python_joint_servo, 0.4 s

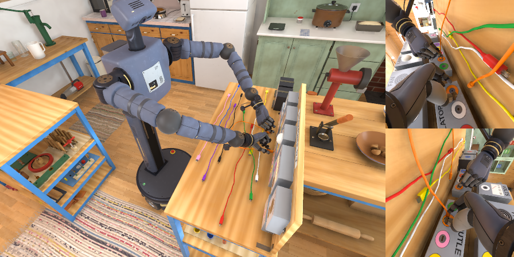R joints 86 4 -127 55 39 6 3, 720 72 916, 77 12 -62, -16 99 0, 0, tips 15 36 124, 16 57 125, 7 45 63, -10 43 55, -22 42 51. L joints 75 48 -105 82 -8 -4 25, 695 229 917, 82 13 -56, -16 99 0, 13, tips 15 -27 124, 15 -66 125, 7 -43 74, -10 -40 66, -21 -39 60. Torso joints 744. Base. Camera 792 -611 1691, -43 57 -70, 83 55 -7
right.servo_j([1.500, 0.069, -2.217, 0.954, 0.681, 0.110, 0.056])
right.gripper.move(0.000)
right.move_thumb(0.015, 0.036, 0.124)
right.move_index(0.016, 0.057, 0.125)
right.move_middle(0.007, 0.045, 0.063)
right.move_ring(-0.010, 0.043, 0.055)
right.move_little(-0.022, 0.042, 0.051)
left.servo_j([1.311, 0.840, -1.826, 1.435, -0.144, -0.064, 0.437])
left.gripper.move(0.013)
left.move_thumb(0.015, -0.027, 0.124)
left.move_index(0.015, -0.066, 0.125)
left.move_middle(0.007, -0.043, 0.074)
left.move_ring(-0.010, -0.040, 0.066)
left.move_little(-0.021, -0.039, 0.060)
torso.move(0.744)
base.move(0.000, 0.000, 0.000)

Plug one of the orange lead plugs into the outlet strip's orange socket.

right.servo_j([1.505, 0.018, -2.320, 0.835, 0.676, 0.252, 0.122])
right.move_thumb(0.020, 0.070, 0.106)
right.move_index(0.023, 0.024, 0.107)
right.move_ring(-0.010, 0.043, 0.056)
right.move_little(-0.021, 0.042, 0.051)
left.servo_j([1.308, 0.833, -1.824, 1.421, -0.144, -0.056, 0.437])
left.move_index(0.015, -0.067, 0.125)
left.move_middle(0.006, -0.043, 0.074)
left.move_little(-0.021, -0.039, 0.059)
